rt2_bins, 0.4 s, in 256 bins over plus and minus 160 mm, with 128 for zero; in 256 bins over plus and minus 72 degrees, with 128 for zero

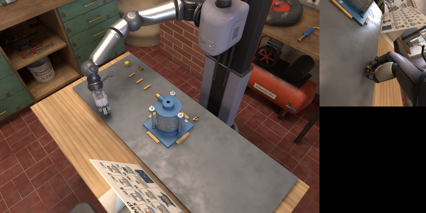R 625 -134 892, 0 -1 -100, 35 94 -1, 8, tips 12 28 104, 20 48 106, 4 49 105, -8 35 48. Base. Camera 881 539 1755, -40 -48 -78, -74 67 -3

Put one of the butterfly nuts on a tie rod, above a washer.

0 128 129 190 128 128 128 255 128 129 127 127 127 127 128 128 128 128 129 126 128 128 128
